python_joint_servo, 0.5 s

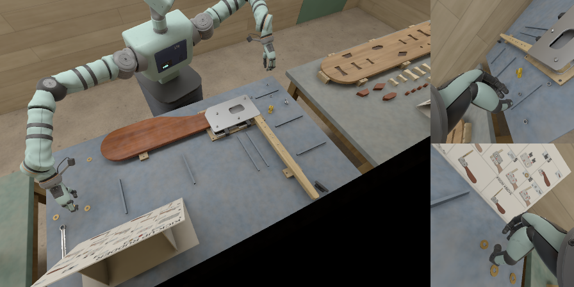R joints 67 105 -84 63 146 -44 -14, 464 -701 70, 1 1 -100, 97 -25 0, 17, tips 14 19 90, 14 60 92, 5 37 62. L joints 82 110 -66 124 106 -59 46, 466 350 152, 1 0 -100, -98 20 -1, 12, tips 13 -27 104, 18 -52 105, 3 -51 105. Torso joints 191. Base. Camera 982 -403 845, -41 31 -85, 64 77 -3
right.servo_j([1.171, 1.840, -1.470, 1.103, 2.550, -0.770, -0.240])
right.gripper.move(0.017)
right.move_thumb(0.014, 0.019, 0.090)
right.move_index(0.014, 0.060, 0.092)
right.move_middle(0.005, 0.037, 0.062)
left.servo_j([1.437, 1.925, -1.159, 2.166, 1.846, -1.033, 0.798])
left.gripper.move(0.012)
left.move_thumb(0.013, -0.027, 0.104)
left.move_index(0.018, -0.052, 0.105)
left.move_middle(0.003, -0.051, 0.105)
torso.move(0.191)
base.move(0.000, 0.000, 0.000)

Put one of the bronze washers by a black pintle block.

right.servo_j([1.224, 1.794, -1.615, 1.060, 2.643, -0.706, -0.351])
left.servo_j([1.438, 1.926, -1.159, 2.167, 1.847, -1.034, 0.799])
left.gripper.move(0.013)
left.move_thumb(0.013, -0.026, 0.104)
left.move_middle(0.003, -0.052, 0.105)
